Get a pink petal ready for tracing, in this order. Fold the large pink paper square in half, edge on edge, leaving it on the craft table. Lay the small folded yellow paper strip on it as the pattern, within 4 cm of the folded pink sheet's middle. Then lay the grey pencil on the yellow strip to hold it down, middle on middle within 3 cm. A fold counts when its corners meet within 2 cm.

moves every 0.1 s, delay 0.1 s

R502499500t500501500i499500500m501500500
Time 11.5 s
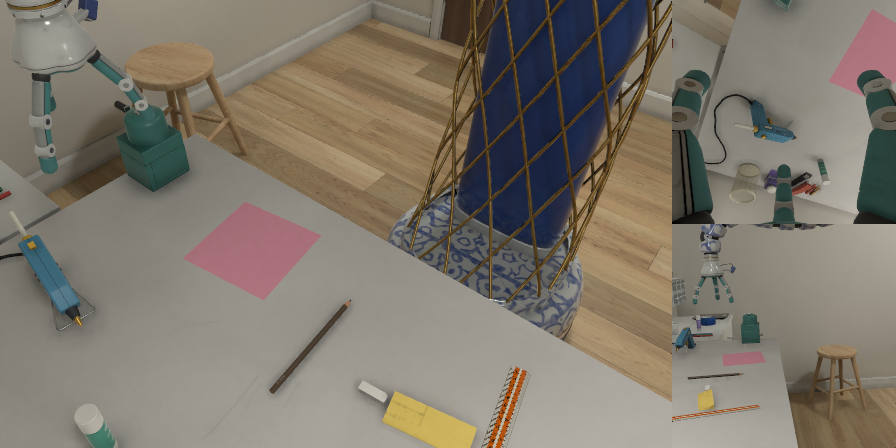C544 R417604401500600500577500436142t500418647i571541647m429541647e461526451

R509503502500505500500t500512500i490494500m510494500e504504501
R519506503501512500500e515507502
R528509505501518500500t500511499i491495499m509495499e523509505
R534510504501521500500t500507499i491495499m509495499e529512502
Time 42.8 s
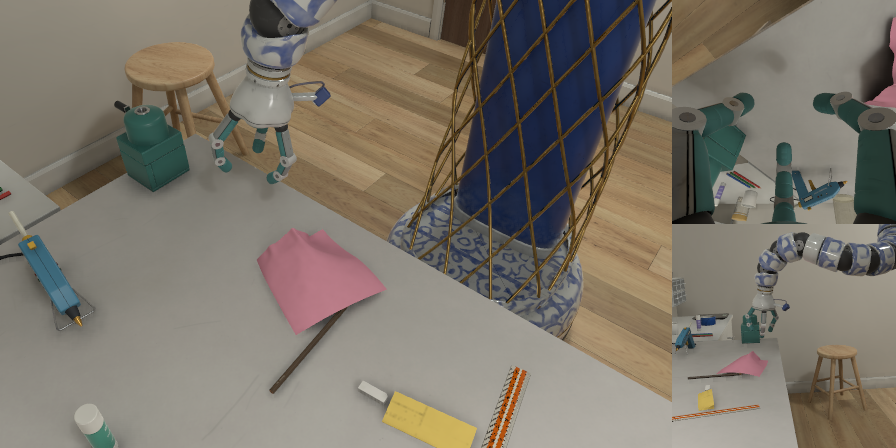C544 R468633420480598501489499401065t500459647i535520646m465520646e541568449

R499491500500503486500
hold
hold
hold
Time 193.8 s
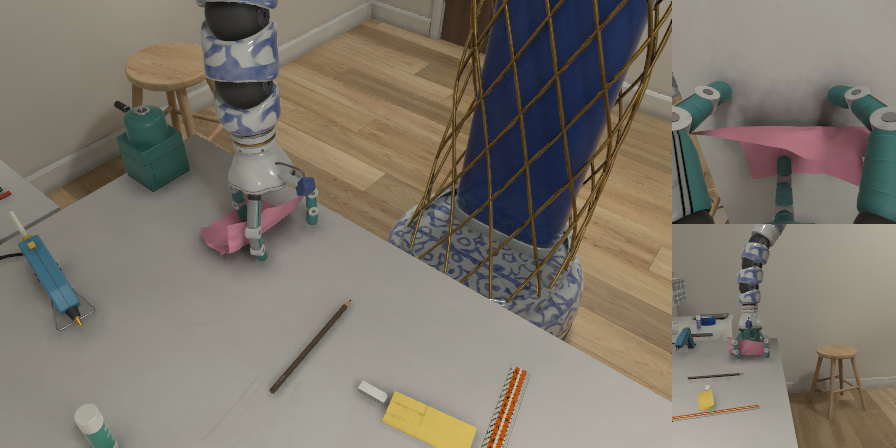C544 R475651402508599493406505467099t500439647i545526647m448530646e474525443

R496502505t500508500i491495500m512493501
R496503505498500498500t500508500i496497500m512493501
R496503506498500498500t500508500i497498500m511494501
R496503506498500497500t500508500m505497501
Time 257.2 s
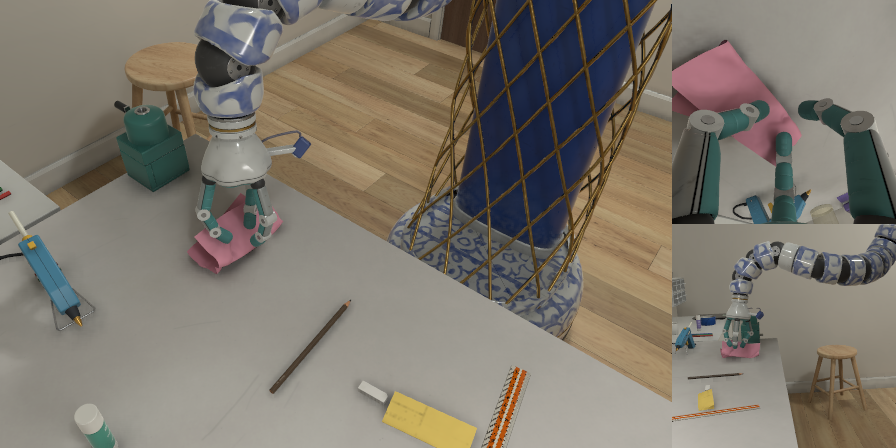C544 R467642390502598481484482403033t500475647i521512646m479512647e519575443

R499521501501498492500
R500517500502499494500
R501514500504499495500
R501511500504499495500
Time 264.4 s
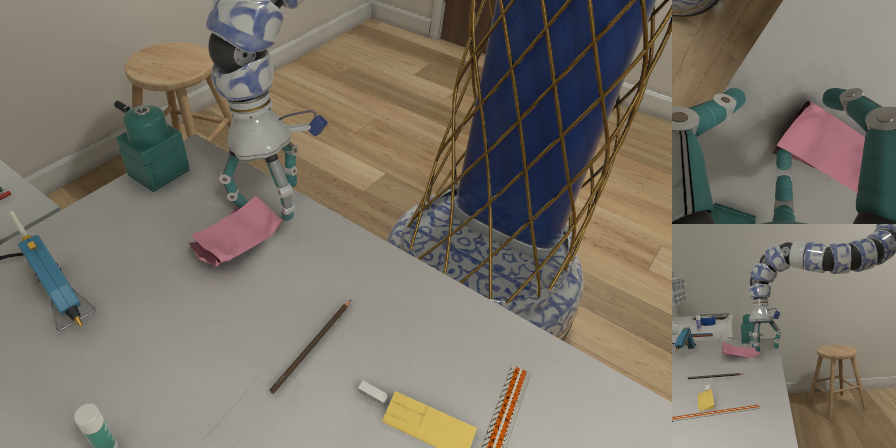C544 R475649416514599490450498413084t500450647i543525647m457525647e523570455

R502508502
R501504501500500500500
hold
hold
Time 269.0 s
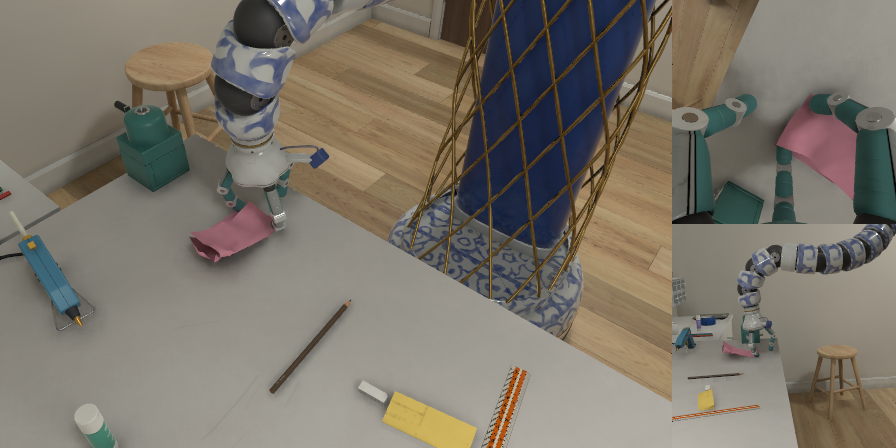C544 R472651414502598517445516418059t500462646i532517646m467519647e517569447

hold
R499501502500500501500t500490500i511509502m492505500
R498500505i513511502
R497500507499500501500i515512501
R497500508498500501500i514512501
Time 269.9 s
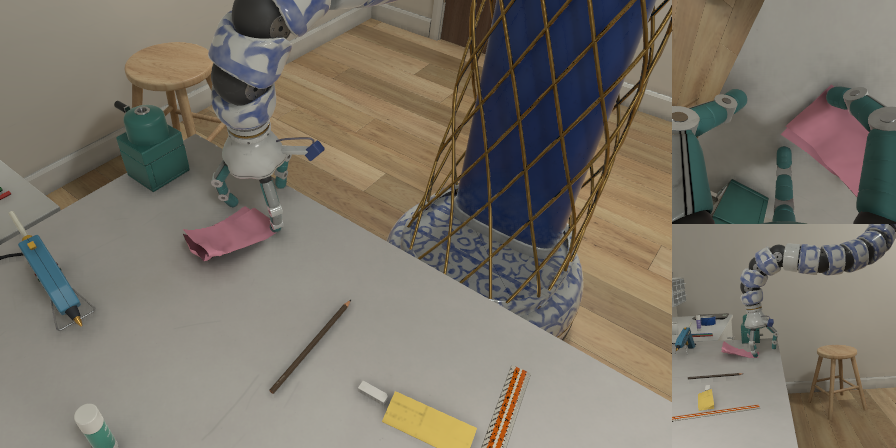C544 R470651417502599514445513417084t500452646i547528647m459524647e519570449

Ri502503500
Ri501501500
Ri500500501
Ri499499501
R501501500i498498501
R501498501499500500500i497498501
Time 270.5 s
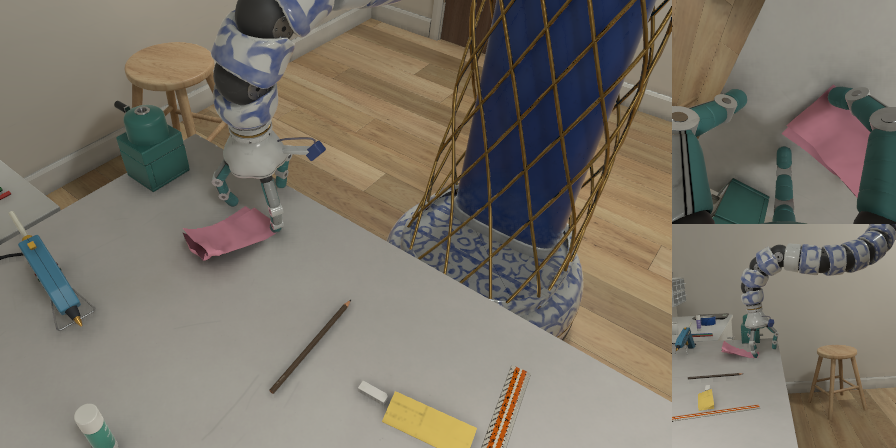C544 R471651417501599514445512417084t500452646i546528647m459524647e520570449

R501494501497500500500i496497501
R501485500495500501500i496497500e512492501
R500476498493500502500e515487500
R496468495491497502500
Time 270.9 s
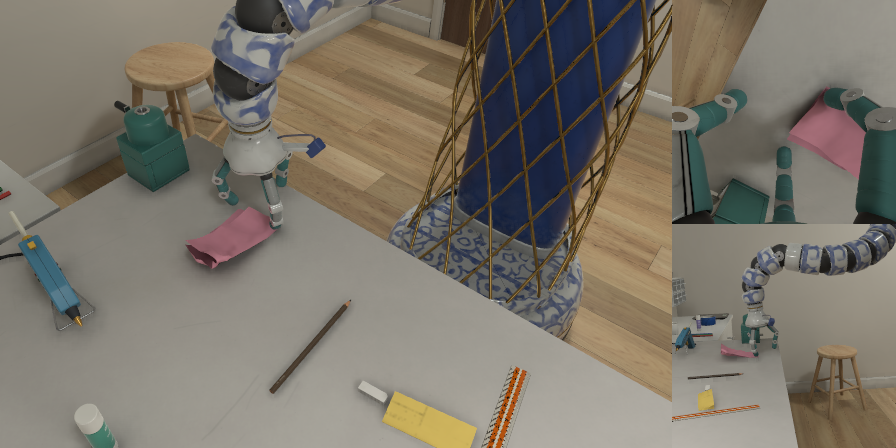C544 R471650417501599511445510417081t500452646i543526647m459524647e522570449

R493466493490493501500
R494474493493493500500
hold
hold
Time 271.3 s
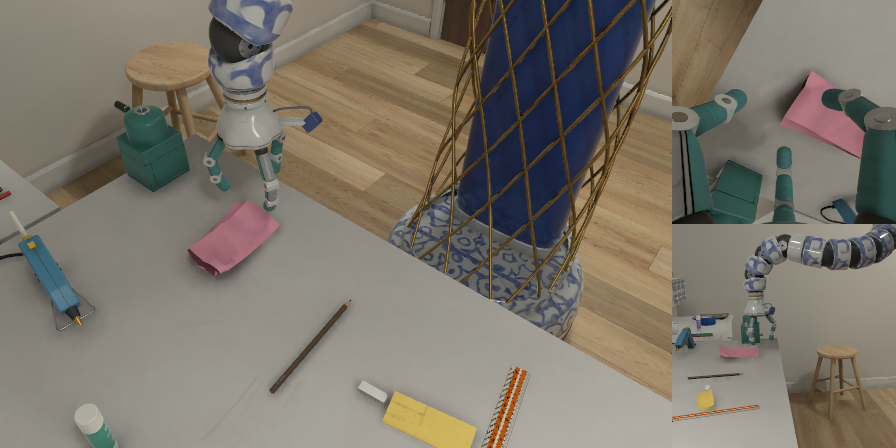C544 R469639415500600501450501414080t500452646i542525647m459524647e525565449

hold
hold
hold
hold
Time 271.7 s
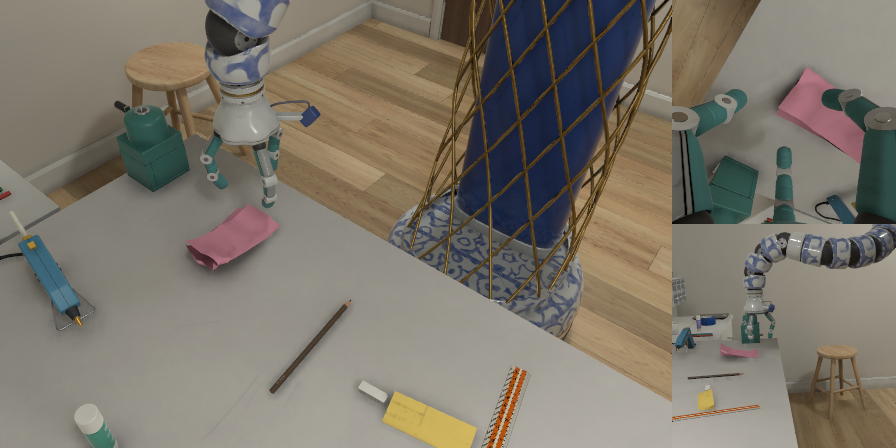C544 R468638414500600500451500413080t500452646i542525647m459524647e525564449

hold
hold
hold
hold
R504500494498494499500t500512501i490494500m510494500
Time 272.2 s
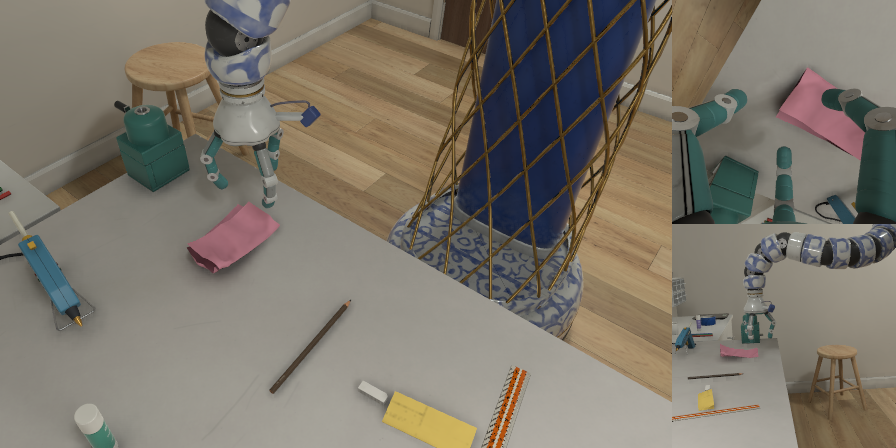C544 R469638414500600500451500413080t500452646i542525647m459524647e525564449

R506502489497488498500
R508503485497484497500t500512500i490494500m510494500
R508503483496483497500t500513500i489493500m511494500
R508503483496482497500t500512500i489493500m511494500
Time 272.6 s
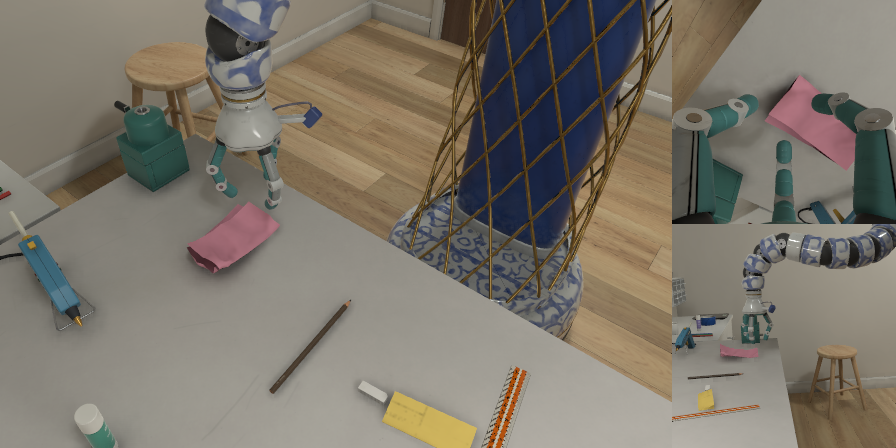C544 R470639411502600498462499407057t500464647i532519647m469518647e524564449

R508504483496482497500t500506500i494496500m505497500
R506506484496483497500t500504499i494497499m505497499
R504509485496484497500t500507498i491495497m508495497
R503512486497485497500t500502500i497499500m502498500
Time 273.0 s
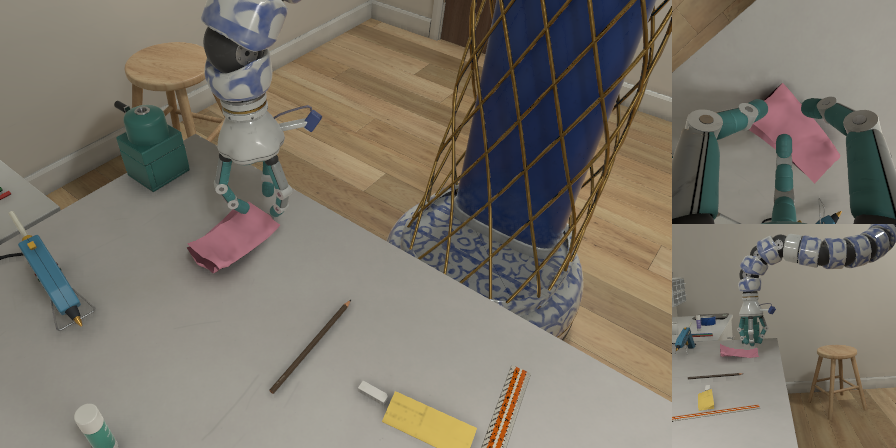C544 R472641405507600495481496402037t500474647i523514647m477514647e521564448

R502513487497487496500
R502515491497491496500t500497501m498501501
R502518496497495496500
R502517499497498497500i501500500
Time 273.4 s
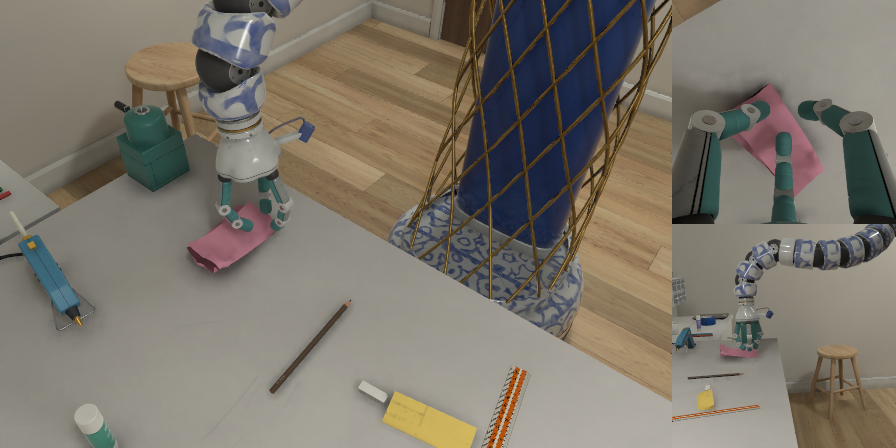C544 R473646401512599493495494400033t500475647i521513647m479512647e515566449

R501515501497499497500
R502512500
R501511500498500498500
hold
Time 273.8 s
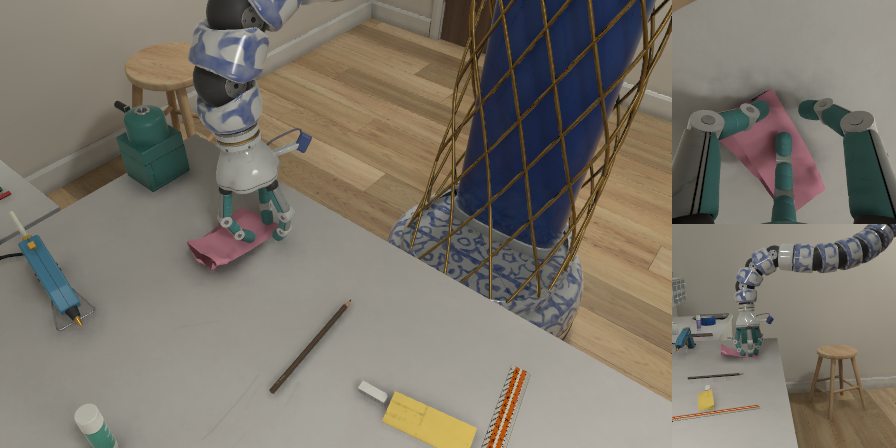C544 R473651401515598491496491400034t500475647i521513647m479512646e511568451

R501504500
hold
hold
R501502500
R501500500m499500500
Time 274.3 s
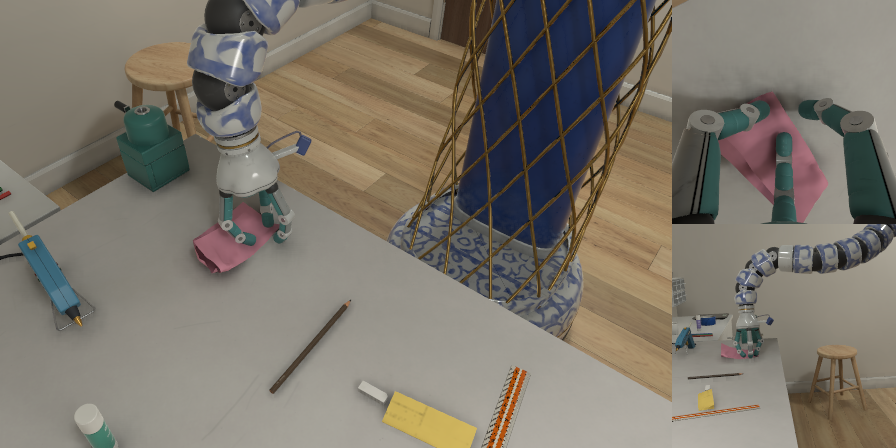C544 R473652401516598490495491401033t500475646i522513647m479513646e510569452

R501495500501500502500
R502489499502500503500
R502481497503500505500m499500501
R504473492504500508500
R504465485507500511500m501500500
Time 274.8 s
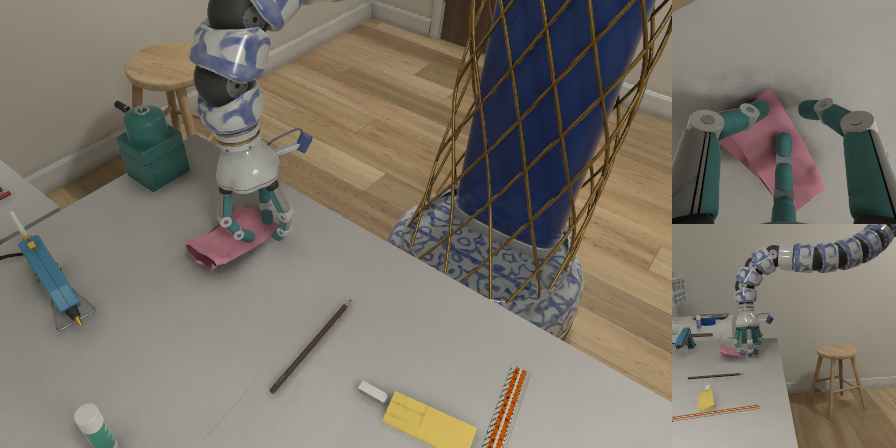C544 R473649401513599492496492400034t500475647i522513647m478512646e512568450

R505464482508501512500m501500500
R503474486506501509500
R502486492
Re501493497
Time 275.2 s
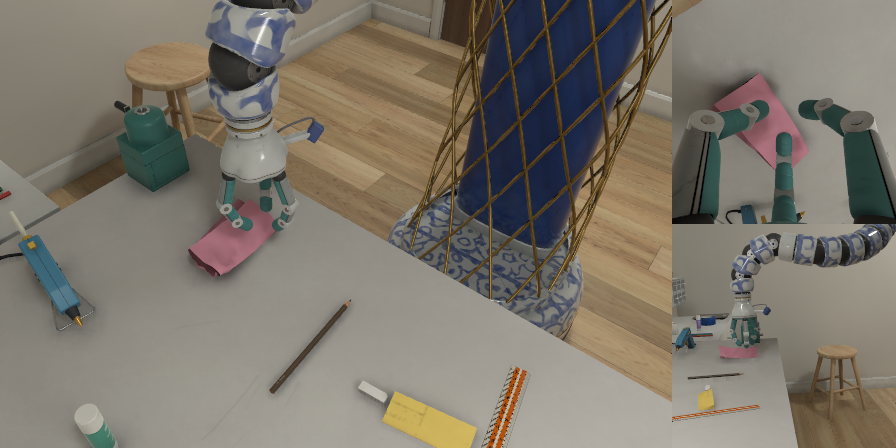C544 R474639396501600499496499400034t500475647i522513647m478513647e519562443

hold
R501499500
hold
hold
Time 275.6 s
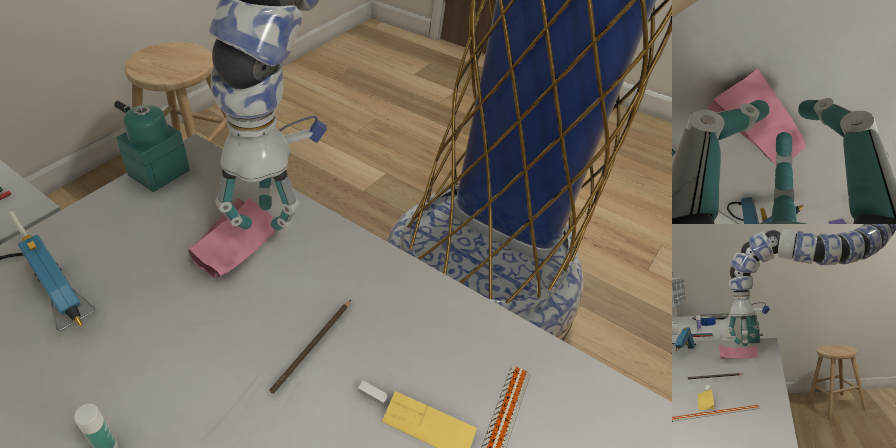C544 R474638395500600500495500400034t500475647i522513647m478513647e519561443

R502506505497499495500t500503500i497498500m503498500
R503512509493498489500t500507497i491495496m509495496
R503518513490498485500t500502499i498499499m502499499
R503518513490498484500t500501500
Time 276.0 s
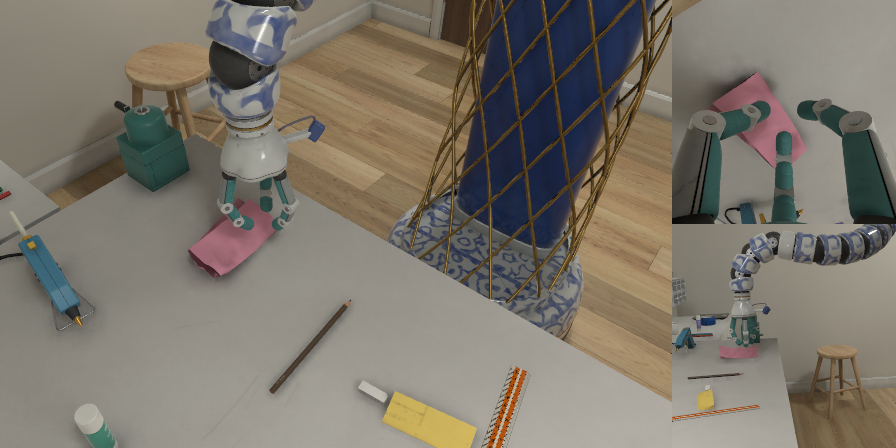C544 R474641397507600496497496400024t500479646i517510645m483510645e516563447

R502519511492499489500i503502502
R503519509m499501501
R503519505498500497500
R502517503m500500501
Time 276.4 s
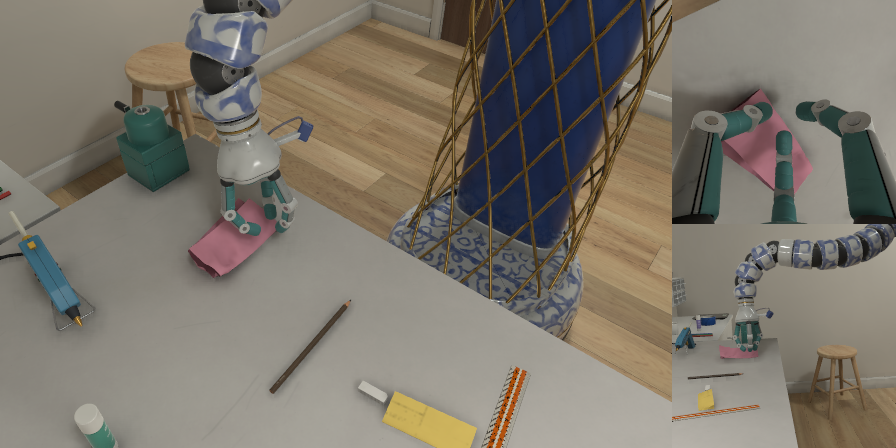C544 R475646400518598488497489401028t500478646i519511646m481511646e511566451

R501514501
R501511501
R501508500
R501506500
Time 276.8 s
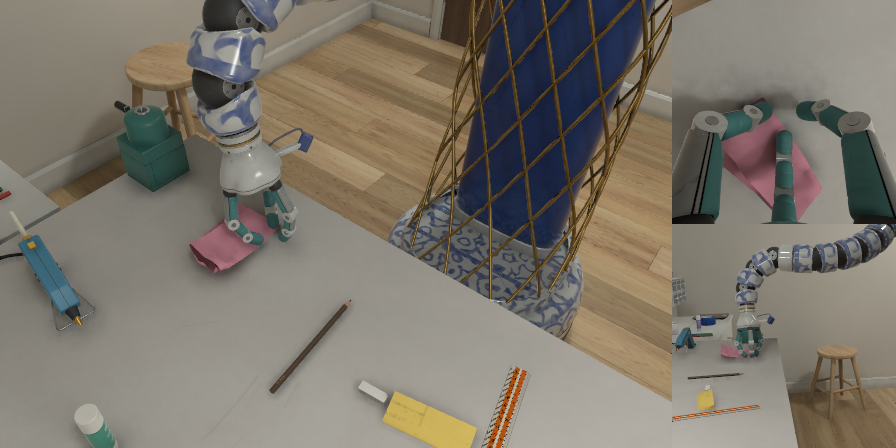C544 R475652401520597488497489401028t500478646i519511647m481511647e509569452

hold
R501505500t500499501
R501505500m498499501
Rt500498502
Rt500497502m497499501
hold
Rt500496502m497498501
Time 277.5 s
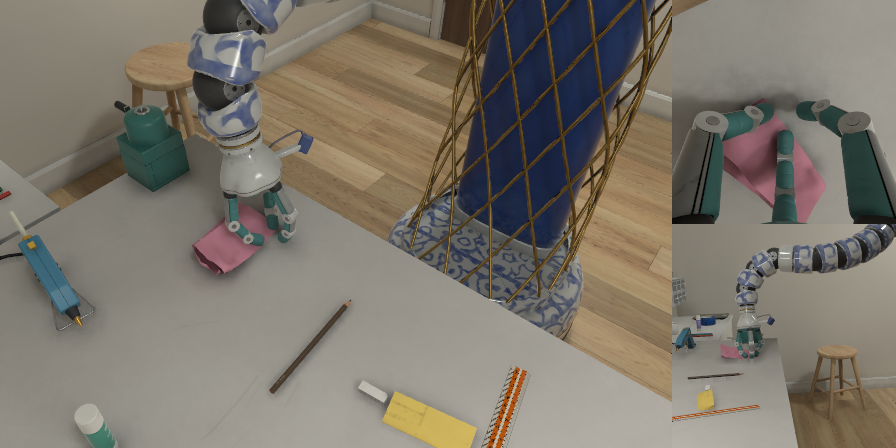C544 R475652401520597488497489401026t500480646i519511647m482512646e509569452

Rm496498501
R501502500t500495502
R501496500
R500490498t500495502m496498501
R498487495t500495502
R496489491t500499500m500501500
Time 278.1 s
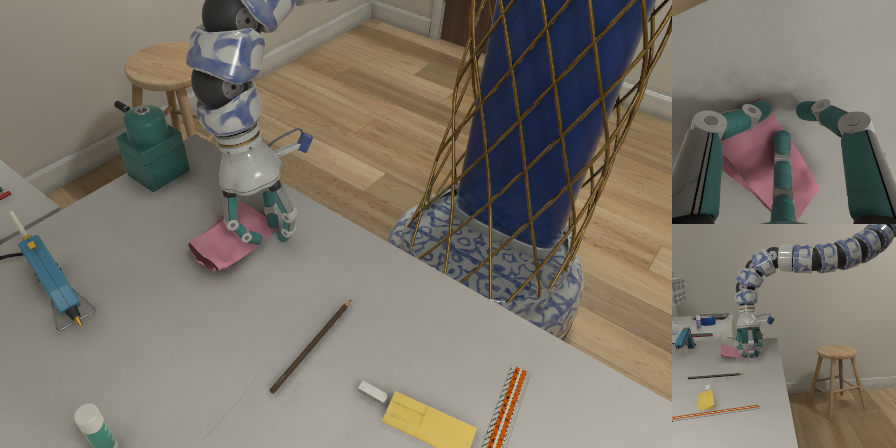C544 R475651400520597488497489401030t500476648i519511647m479509647e509569452

R495497489t500502499m502502500
R495504491t500503499
R496509494
R499510497
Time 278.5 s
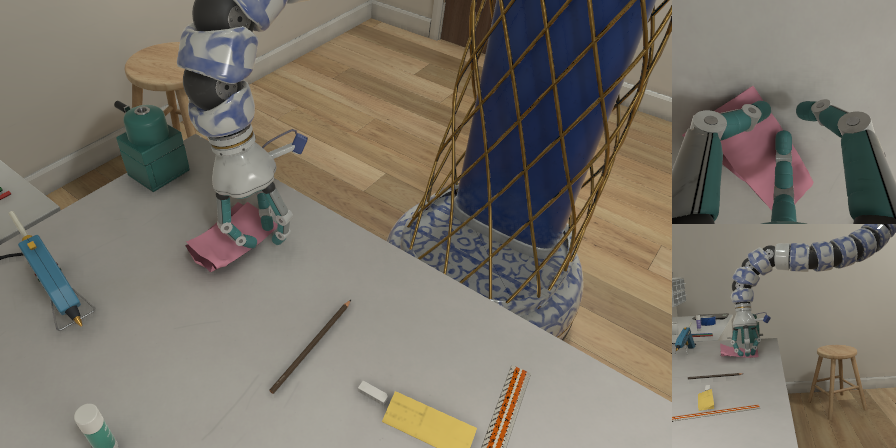C544 R473650397520597488497489401029t500477647i519511647m481511647e505567451

R501509499
R501506500
R501506500
hold
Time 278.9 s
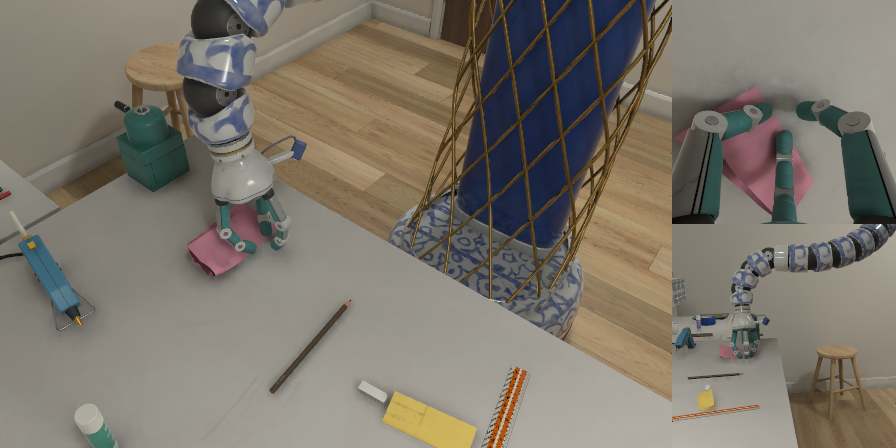C544 R473652397520597488497489401028t500479646i519511647m482511646e503568452

hold
R501502500
R501496500
R502488500m499499501
R503478499t500499501m499499500
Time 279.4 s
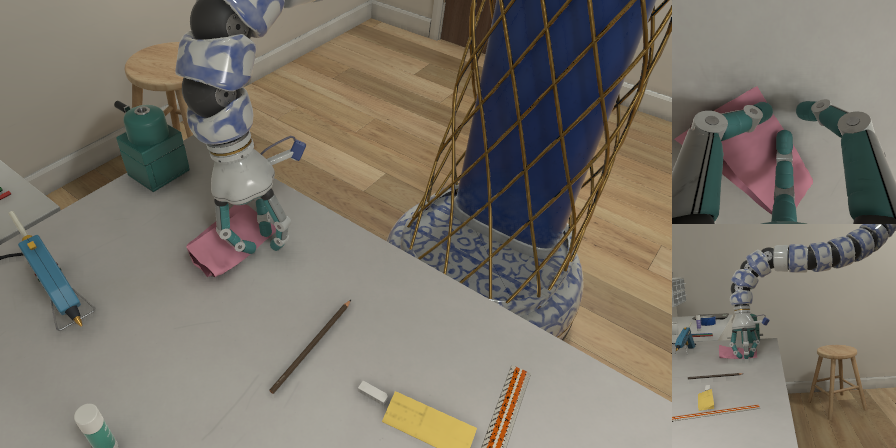C544 R473652397520597488496489401028t500478647i519511647m481511647e503568452

R507469495502500504500
R513462488506501510500
R515465486508501512500m500501500
R511476490506501510500t500501499e526483484
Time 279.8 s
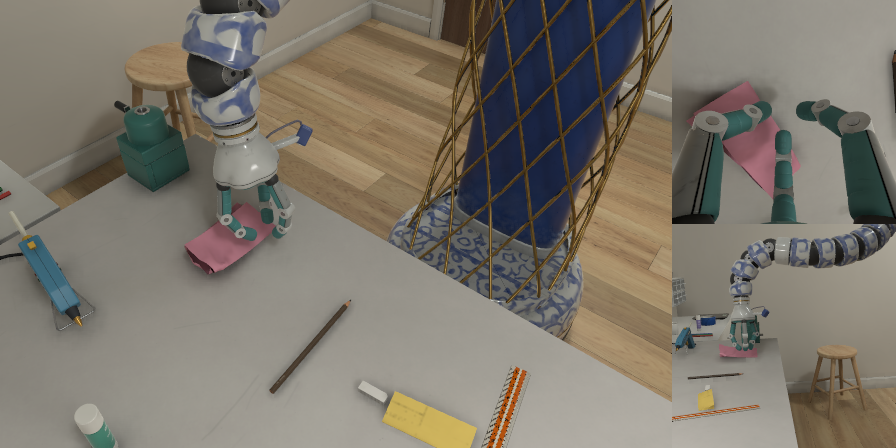C544 R475641394512599492497492400029t500477647i519511647m481510647e513562446

hold
hold
hold
R501499500
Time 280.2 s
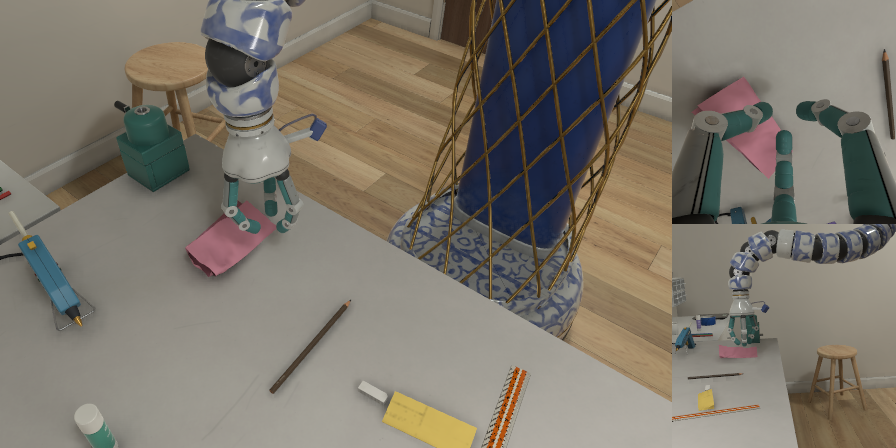C544 R476638393508600495497495400028t500478646i519511647m481511647e516560444

R500499501500499500500t500494500i505503500m495503500
R495495501501493501500t500482500i515509500m484509500
R490490502501486503500t500471500i525514500m475514500
R485487502502481504500t500466500i530517500m470517500
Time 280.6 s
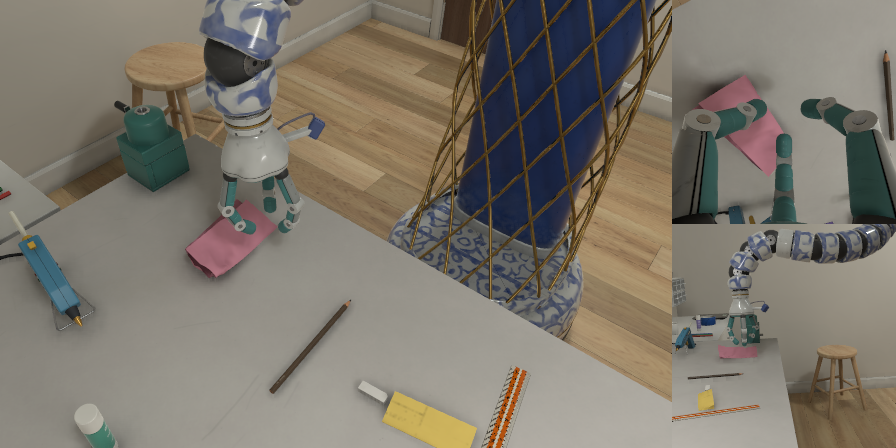C544 R475637393507600496501496400047t500468647i527516647m473516647e516559444

R484486503502479505500
R484486503502478505500
R484487503502477505500
R484490504501477504500
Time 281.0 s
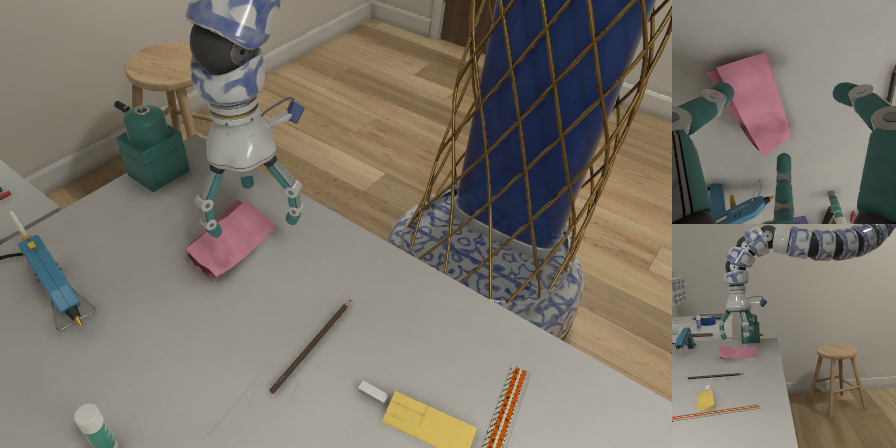C544 R470633394503600499524498403105t500439647i552530647m448530647e513557443

R484493505501478503500
R484496505500478501500
R484497505500477500500
R484498506500477500500e487505501
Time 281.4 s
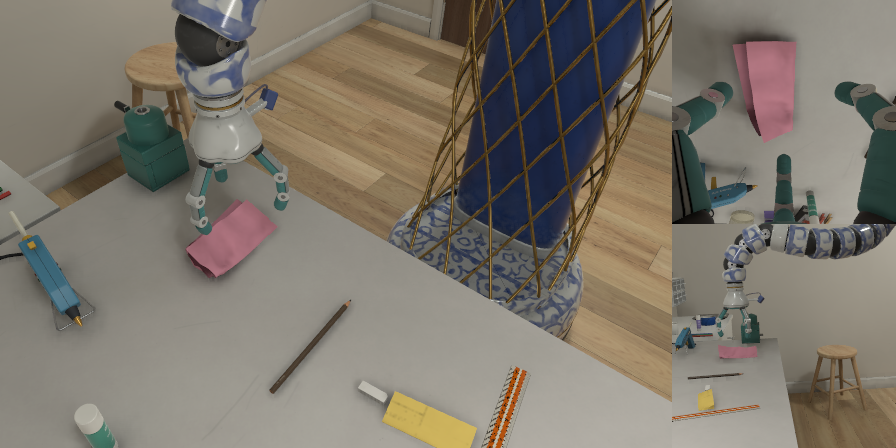C544 R463631396500600500551500414107t500439647i553531647m447531647e509555443

R484499507500476500500
R485499506500477501500
R485499506500477501500
R485499507500477500500
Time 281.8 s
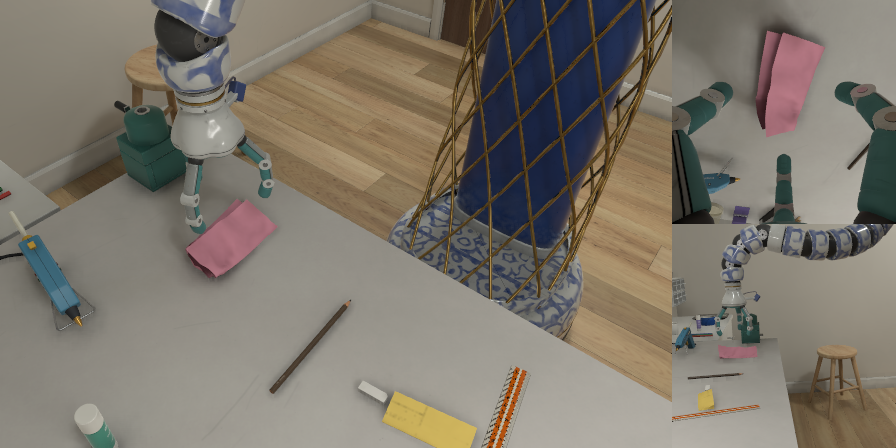C544 R458631397500600500570500428107t500439647i553531647m447531647e506556444

R485499507500477500500
R485499507500477500500
R485499507500478500500
R486499507500478500500
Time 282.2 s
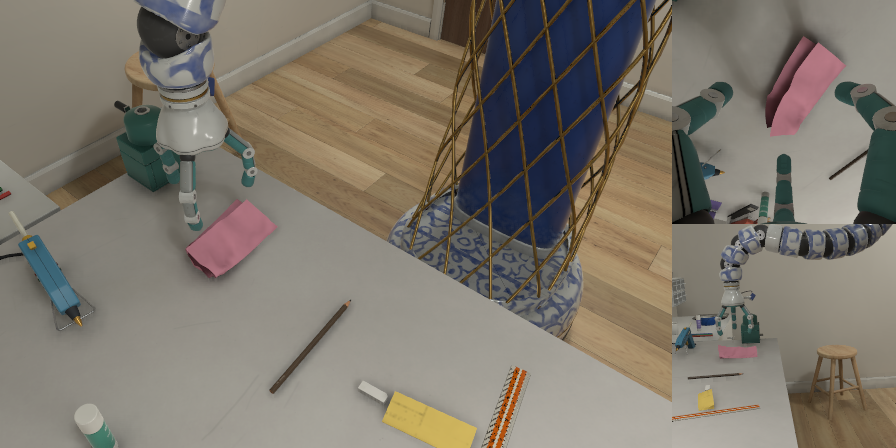C544 R453631399500600500586500449107t500439647i553531647m447531647e501555445

R486499506500478500500
R490499504500484500500
R495499503
R499499501
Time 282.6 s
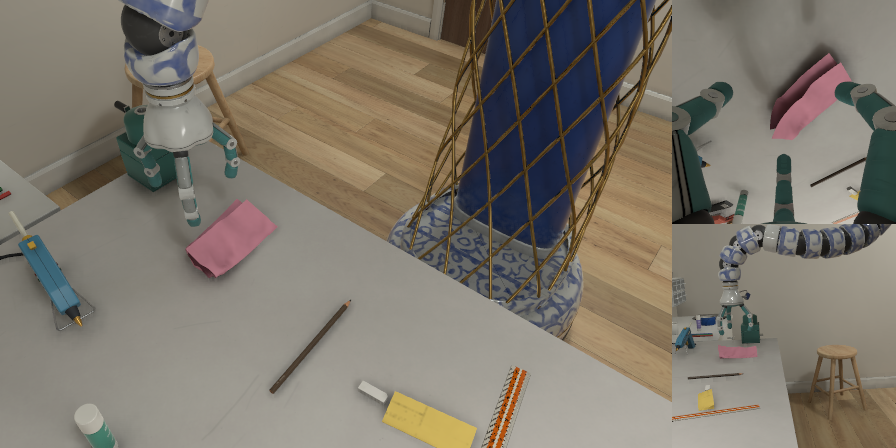C544 R449631401501600501595500469107t500439647i553531647m447531647e496554447

hold
hold
R513496489499503501500t500501500i499499500m501499500
R527493478499506501500
R540490467500509500500t500501500
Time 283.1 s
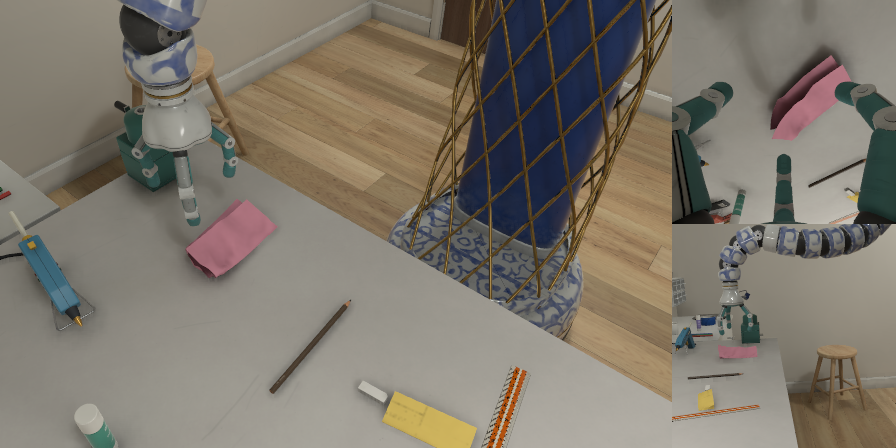C544 R450631400500600500595500468106t500439647i553530647m447530647e498554446

R547488461500511500500
R550487458500512500500
R552486457500513500500
R552486457500513500500
